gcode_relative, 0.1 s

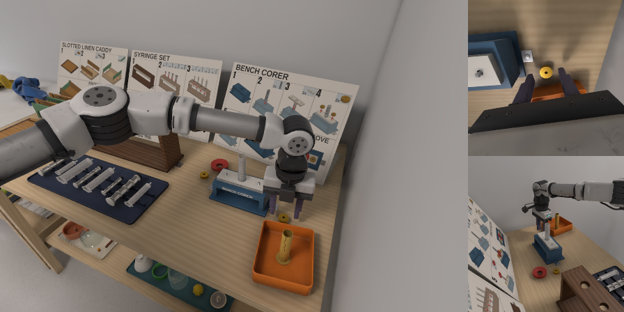R 709 -465 38, 0 -1 -100, 9 -100 1, 48. Base. Camera 272 -501 529, 74 29 -60, 36 -93 -1

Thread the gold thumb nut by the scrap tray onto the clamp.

G91 G1 X0.0 Y0.0 Z-6.5 A0.0 B0.0 C0.0 S45.2
